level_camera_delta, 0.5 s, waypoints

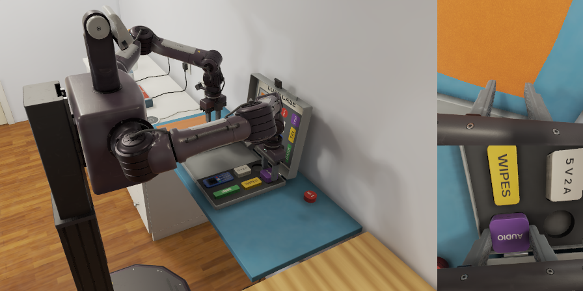R 185 838 1082, 0 100 0, -46 0 89, 51. L -24 806 1391, 0 100 0, 76 0 65, 40. Base. Camera 1700, 0 55 83, 100 0 0

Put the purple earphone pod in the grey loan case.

R501507500500500500490 L500500500500500500500
